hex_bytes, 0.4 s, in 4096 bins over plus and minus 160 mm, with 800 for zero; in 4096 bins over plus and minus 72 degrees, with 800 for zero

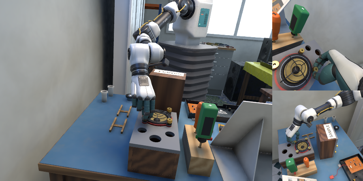R 54 316 578, 0 100 0, 22 0 -98, 13, tips 15 33 124, 24 61 125, 6 61 124, -10 40 59, -21 40 54. Base. Camera 456, 2 36 93, 100 -7 0

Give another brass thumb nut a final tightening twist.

8037FD7FA800800800D648007F080180081A80080081B7FD8017FF810800800800800800800
